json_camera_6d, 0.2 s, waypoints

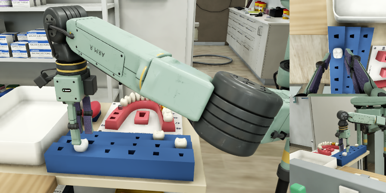R -152 82 619, 1 92 39, 11 -38 92, 39. Base. Camera 402, -1 -92 -38
{"arm": {"position": [-0.152, 0.082, 0.619], "rotation": [-0.994, -0.032, 0.102, 0.106, -0.384, 0.917], "gripper": 0.039}, "base": [0.000, 0.000, 0.000]}

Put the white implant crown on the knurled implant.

{"arm": {"position": [-0.153, 0.087, 0.622], "rotation": [-0.997, -0.022, 0.078, 0.080, -0.385, 0.920], "gripper": 0.039}, "base": [0.000, 0.000, 0.000]}
